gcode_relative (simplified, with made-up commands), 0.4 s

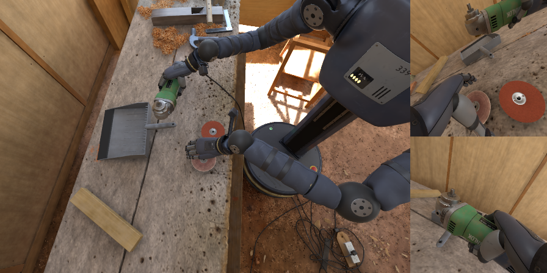R 483 -465 135, 43 11 -89, 73 -63 28, 27, tips 23 26 122, 20 74 124, 4 62 123, -12 65 121, -28 70 109. L 501 -218 64, -12 -12 -99, -75 66 1, 96, tips 15 21 118, 21 -115 119, 4 -116 119, -13 -116 116, -28 -114 96. Camera 659 -17 793, -23 -31 -92, -77 63 -1

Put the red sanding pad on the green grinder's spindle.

T1 G91 G1 X-0.1 Y-0.1 Z-0.3 A0.0 B0.0 C0.0 S12.2
T1 M100 (index) -0.4 1.0 1.1
T1 M100 (middle) 0.4 -1.2 -0.2
T2 G91 G1 X-63.6 Y-41.8 Z-4.9 A0.6 B-1.1 C-3.1 S96.0
